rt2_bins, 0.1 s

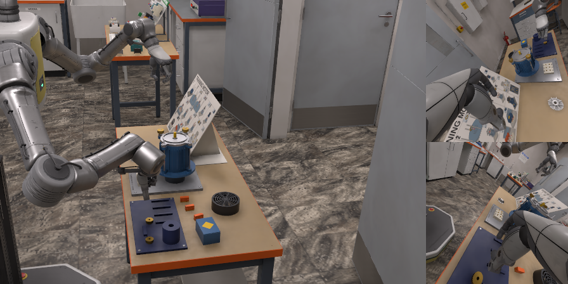R 446 -225 95, 1 7 -100, 7 99 7, 17, tips 16 27 122, 18 74 124, 7 47 81, -11 44 71. L 564 318 308, 0 1 -100, -63 78 1, 18, tips 16 -27 122, 17 -75 123, 7 -47 80, -11 -43 71. Base. Camera 335 -1644 963, 21 88 -43, 98 -22 4

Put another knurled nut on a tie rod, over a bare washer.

0 130 118 121 126 128 132 213 128 128 128 128 128 128 128 128 128 128 128 128 128 128 128 128 128 128 211 128 128 128 128 128 128 128 128 128 128 128 128 128 128 128
